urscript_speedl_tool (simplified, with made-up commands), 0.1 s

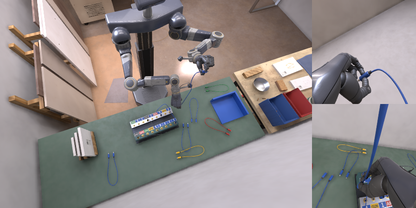R 203 1044 371, 32 95 -3, -12 1 -99, 0, tips 15 38 124, 16 56 126, 7 45 63, -10 43 56, -22 41 51. L 271 638 410, 14 0 -99, -7 100 -1, 0, tips 20 -35 106, 19 -56 107, 6 -45 63, -10 -43 56, -22 -42 50. Base. Camera 2131, 1 94 35, 100 -1 0

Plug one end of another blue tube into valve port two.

right: speedl(in_tool([-0.136, 0.232, 0.020, -0.03, -0.10, -0.13]), a=5)
right: rq_move(255)
right: set_thumb([0.000, 0.000, 0.000])
right: set_index([0.000, 0.000, 0.000])
right: set_middle([0.000, 0.000, 0.000])
right: set_ring([0.000, 0.000, 0.000])
right: set_little([0.000, 0.000, 0.000])
left: speedl(in_tool([0.127, 0.178, 0.020, 0.00, 0.00, 0.00]), a=5)
left: rq_move(255)
left: set_thumb([0.000, 0.000, 0.000])
left: set_index([0.000, 0.000, 0.000])
left: set_middle([0.000, 0.000, 0.000])
left: set_ring([0.000, 0.000, 0.000])
left: set_little([0.000, 0.000, 0.000])
set_base([0.000, 0.000, 0.00])
